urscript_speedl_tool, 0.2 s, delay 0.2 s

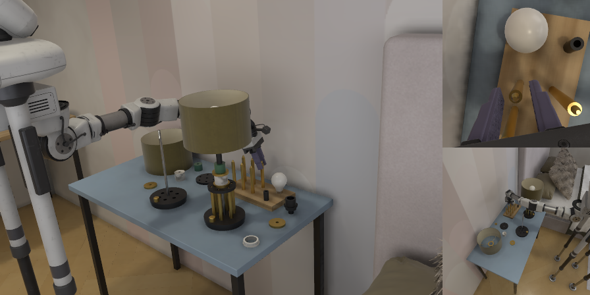R 100 681 1582, 30 95 -13, -39 0 -92, 32. Base. Camera 802, -3 35 94, 100 8 0

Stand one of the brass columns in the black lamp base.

speedl(in_tool([0.000, 0.000, 0.000, 0.00, 0.00, 0.00]), a=5)
rq_move(255)
set_base([0.000, 0.000, 0.00])
